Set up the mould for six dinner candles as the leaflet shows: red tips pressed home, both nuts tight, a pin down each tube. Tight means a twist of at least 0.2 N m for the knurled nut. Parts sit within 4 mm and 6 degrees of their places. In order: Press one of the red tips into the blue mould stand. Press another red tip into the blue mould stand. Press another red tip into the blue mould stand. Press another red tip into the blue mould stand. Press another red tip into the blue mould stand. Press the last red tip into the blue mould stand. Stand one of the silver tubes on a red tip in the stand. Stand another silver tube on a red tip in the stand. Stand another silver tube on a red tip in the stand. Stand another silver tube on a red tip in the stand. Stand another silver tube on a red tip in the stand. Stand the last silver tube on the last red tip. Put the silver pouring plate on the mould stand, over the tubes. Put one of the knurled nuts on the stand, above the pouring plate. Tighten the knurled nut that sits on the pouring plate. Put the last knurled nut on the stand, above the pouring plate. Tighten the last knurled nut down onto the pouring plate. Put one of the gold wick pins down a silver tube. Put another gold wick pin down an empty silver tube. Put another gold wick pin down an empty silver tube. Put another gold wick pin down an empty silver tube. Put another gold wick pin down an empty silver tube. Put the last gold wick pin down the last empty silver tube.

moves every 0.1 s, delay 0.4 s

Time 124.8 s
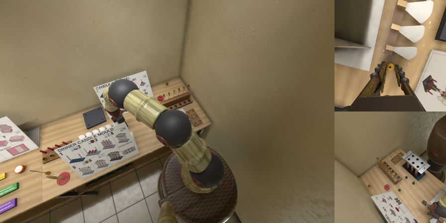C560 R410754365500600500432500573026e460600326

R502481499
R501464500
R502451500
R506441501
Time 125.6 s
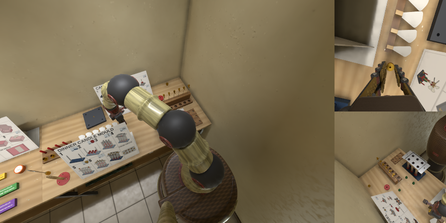C560 R411739365499600500432499573025e465585322

R551461514500479499500
R555465511500479499500
R557467506500478499500
R558471499500477499500
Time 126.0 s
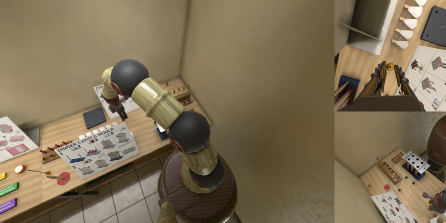C560 R422716368499600500421499561025e478568319

R559475491500477498500
R559483481500477498500
R558489472500477498500
R555496465500478499500
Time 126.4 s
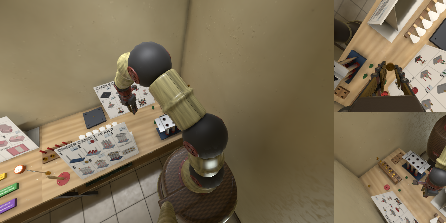C560 R444703371499600500406499534025e494555315

R552499462499480499500
R547502464499482499500
R539504470500484499500
R524510482500490499500
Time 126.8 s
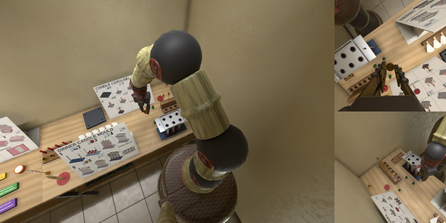C560 R464697364499600501400499506025e505548308

R510513493
R502513499
R500510500
R501504499
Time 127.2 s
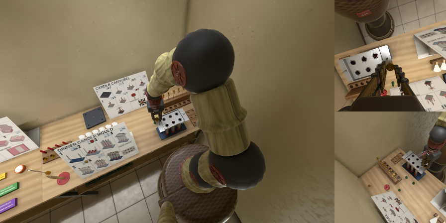C560 R484698349499600501403499477025e515543299

R503500498500500500500
hold
hold
hold
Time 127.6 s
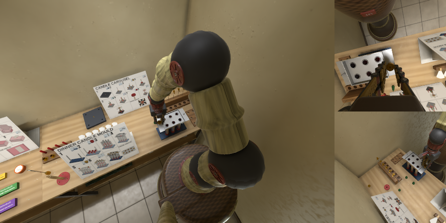C560 R485704348500600500403500476025e513545301

R500501500
R500503500
R501504500
R501504500
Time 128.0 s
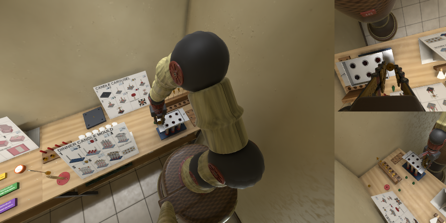C560 R485704348500600500403500476025e513545302

R502498499
hold
R501498500
hold
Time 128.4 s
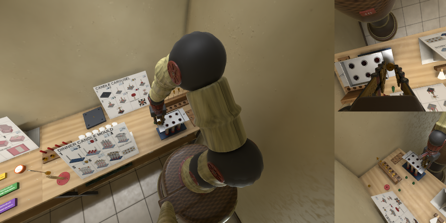C560 R485705348500600500403500476025e512546303

hold
hold
hold
R501500500
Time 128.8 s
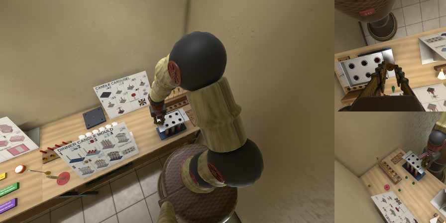C560 R485705348500600500403500476025e512546302

R501501500
R501501500
hold
hold
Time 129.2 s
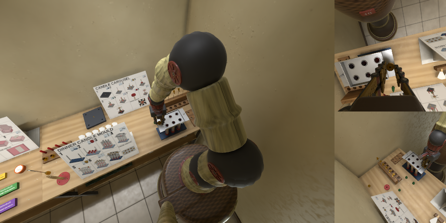C560 R485705348500600500403500476025e512546302

R502501500
hold
R502500499
R501500499
hold
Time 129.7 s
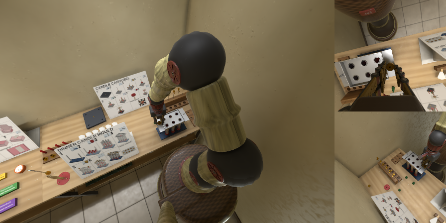C560 R484705349500600500403500476025e512546303

R500500499
R500501500
R501500501
R502500501500500501490
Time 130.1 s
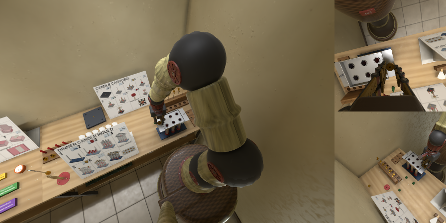C560 R485705349500600500403500476025e512546303

R503500501
hold
R503500500
R502499499
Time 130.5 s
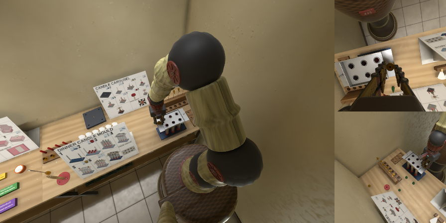C560 R484705349500600500403500476024e512546303

R502500499
R501500499
R501500499
R502501499
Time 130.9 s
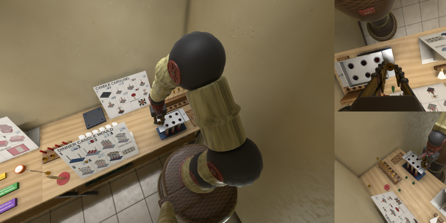C560 R485706349499600500403499476024e512546303

hold
R501501499
R501501499
hold
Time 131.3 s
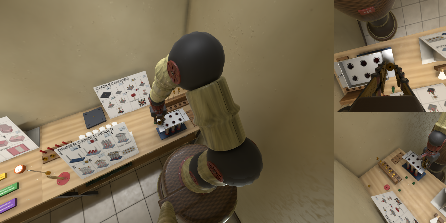C560 R485706349500600500403500476024e512547304

R502500500500500501500
R502501500
R501501499
R501501499
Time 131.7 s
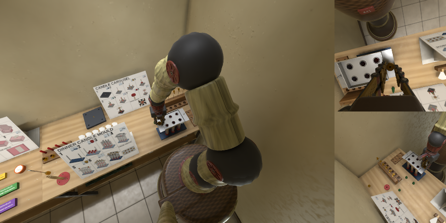C560 R485707349500600500403500476024e512547304

hold
R501501499
R501502499501500500500
hold
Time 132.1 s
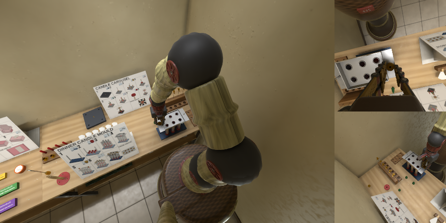C560 R485708349499600500403499476024e512548305

hold
hold
R502501499
R501498500
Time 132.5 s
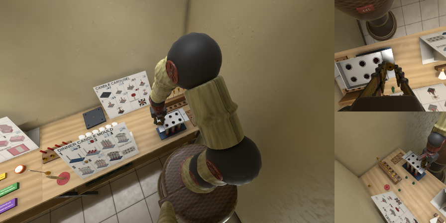C560 R485708349499600501403499476024e511548305

hold
hold
hold
hold
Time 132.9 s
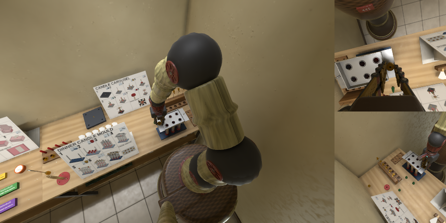C560 R485708349499600501403499476024e511548305

R502498500499525500505
R502498499499549500500
R502498499499560500500
R502498499499560500500
R502498499499561500500
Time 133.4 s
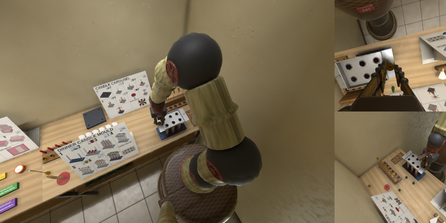C560 R485708349499600501401499489024e511548305

R502498499499561500500
R501498498500561501500
R501498498500561501500
R501498499499561501500
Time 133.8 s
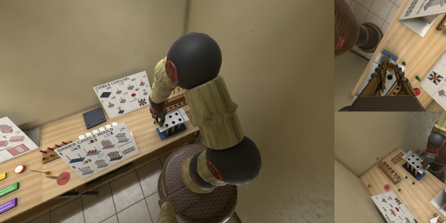C560 R485708349500600500428500569024e511548305

R500498499499561501500
R500498499500561501500
R500498499500560501500
R500498499500560501500
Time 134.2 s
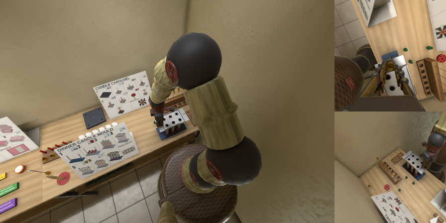C560 R485708348501600500509500600024e511547305

R500498500500561501500
R500498500500561501500
R500498500501561501500
R500498500501561501500
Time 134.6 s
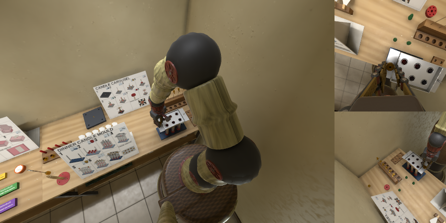C560 R485708348501600500583499556024e511547305

R500498501501561501500
R500498501501561501500
R501498501501560501500
R501498501501560501500
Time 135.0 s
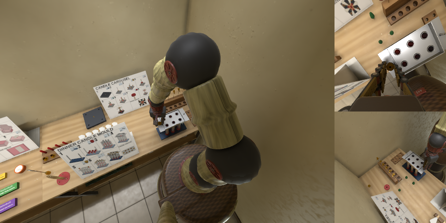C560 R485708348501600500596499471024e511548305

R501498501501561501500
R502498501501561501500
R502498501501561501514
R502498501501561500510
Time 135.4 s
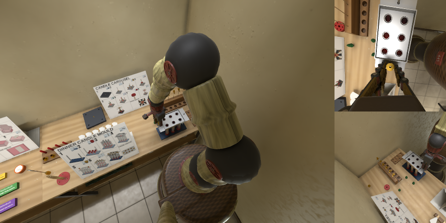C560 R484708348501600500548499412024e511548305

R502499501500557500500
R502498500500536500500
hold
R502499499501502500500
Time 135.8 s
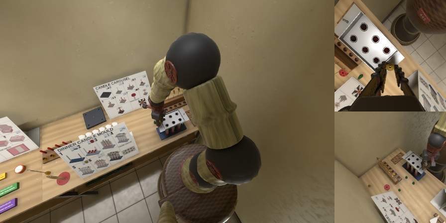C560 R484709349500600500461500408024e511548305

hold
R501499499
hold
hold
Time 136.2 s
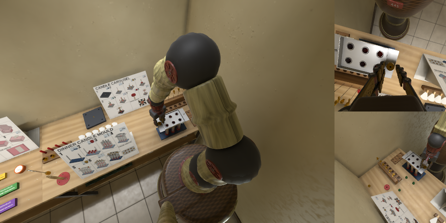C560 R484708349500600500426500432034e511548305

hold
R502498499500475500500
R501498499500450500500
R501498498500439500500
R501499498500439500500
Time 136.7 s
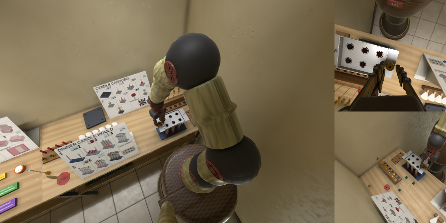C560 R484709349500600501426501433034e511548305

R501499498500439500500
R502498499500439500500
R502498499500439500500
R502498499500439500500
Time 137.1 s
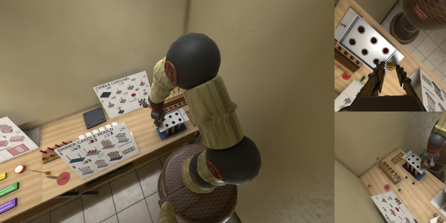C560 R484708348500600500486500401034e511548305

R503499499500439499500
R503499499501439499500
R502499499500439500500
R502498499500439500500
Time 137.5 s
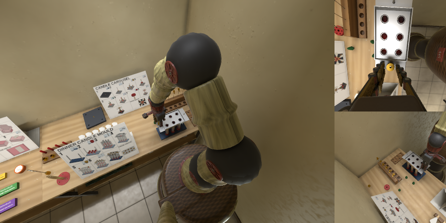C560 R484708348500600500560500420034e511548305

R503498500500439500500
R503499500500439500500
R502499500500439500500
R502499500501438500500
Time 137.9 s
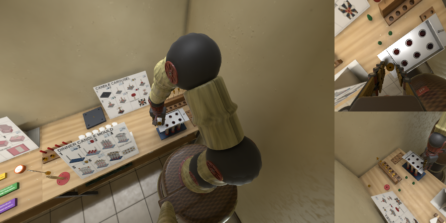C560 R485708348500600500600500508034e511547305

R502498501501438500500
R502498501501439500500
R501498501500439500500
R501499500500439499500
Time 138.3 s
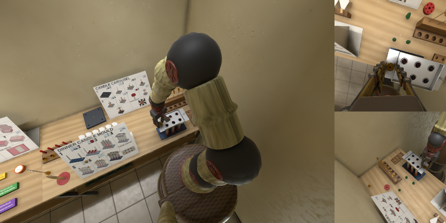C560 R485709348500600499565500576034e511548305

R501499500501439500500
R501499500501439500500
R501498500501439500500
R500498500500439500487
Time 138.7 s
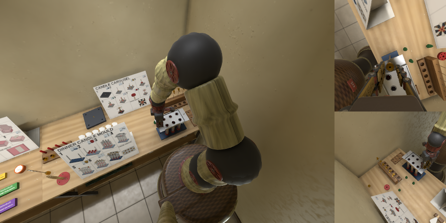C560 R485708349500600500470500595034e511548305

R500498500500439500500
R500499500500443500500
R501499499500464500500
R501499499500486500500
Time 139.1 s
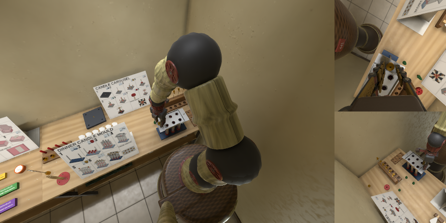C560 R485708349500600500407500536034e511548305

R502498499501498500494
hold
hold
hold
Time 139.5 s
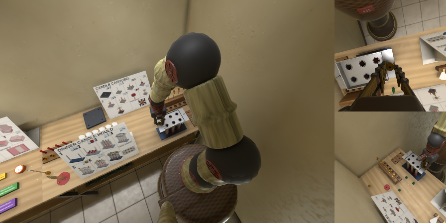C560 R485708349500600500404500473025e511548305

R502498499499525500500
R503499499499550500500
R503499499499560500500
R503499499500561500500
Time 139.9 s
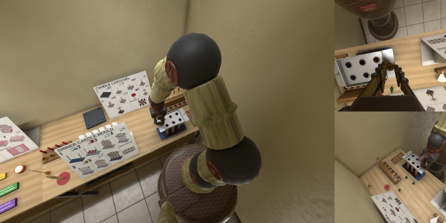C560 R485708349500600500404500472024e511548305

R503499498500561500500
R502499498500561501500
R502499498499561501500
R501498498499561501500
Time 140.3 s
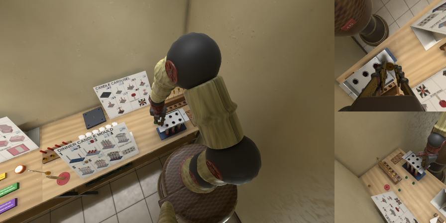C560 R485709349500600500404500528024e511548305

R501498498500561500500
R501498498500561500500
R500499499499562501500
R500499499500562501500
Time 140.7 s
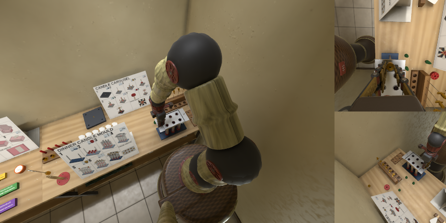C560 R486709348500600500472500596024e511548305

R500498499500561501500
R500498500500561501500
R500498500500561501500
R500498500500561501500
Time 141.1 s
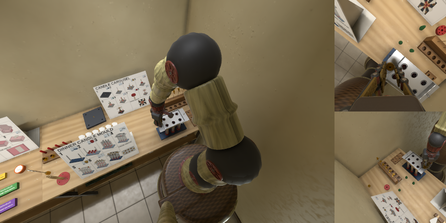C560 R486709348500600500548500588024e511548305

R500498501500562501500
R500498501500562501500
R501498501500561501500
R501498501501561501500
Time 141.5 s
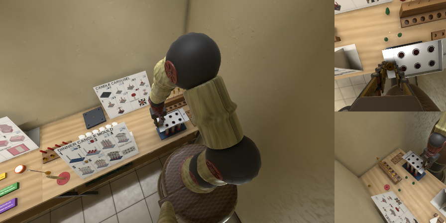C560 R485709348501600500599499517024e511548305

R501498501501561500500
R502499501500561500500
R502499501500561500500
R503499501500562500515
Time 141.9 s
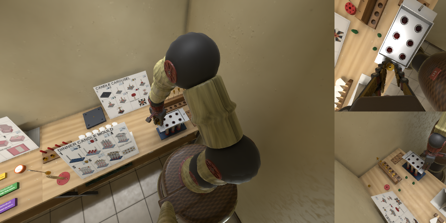C560 R485709348500600499567499426024e511548305

R503499501500561500510
R503499501500557500500
R503499500500536500500
R502498500500514500500
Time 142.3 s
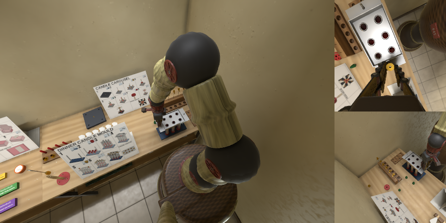C560 R484709349500600499484499401024e511548306

R501498499
hold
hold
hold
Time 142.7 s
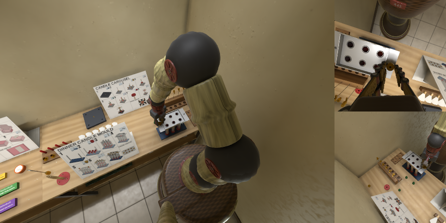C560 R485709349500600500427499432032e511548306

hold
R502499499500475500500
R501499499501450500500
R501499499501440500500
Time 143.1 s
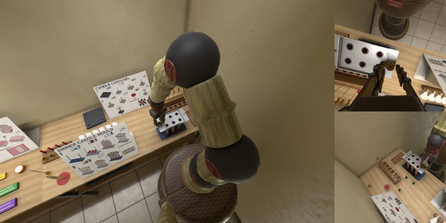C560 R484709349500600500426500433034e511548306

R501498498500439500500
R502498498500439499500
R502498499500439500500
R502499498500439500500
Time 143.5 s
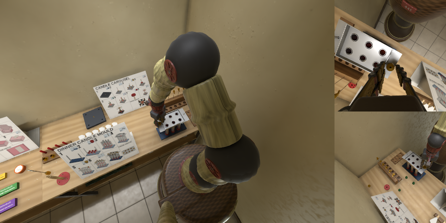C560 R484709349500600500454500411034e511548305

R502499498500439500500
R502499499500439500500
R502498499500439500500
R503498499501439500500
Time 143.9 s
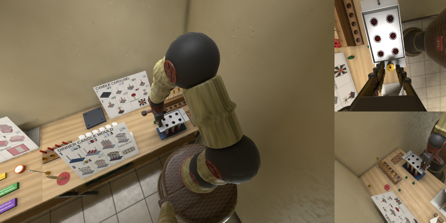C560 R485709348500600500540500409034e511548305

R503498499501439500500
R503499500500439500500
R502499500500439499500
R502499501500439500500
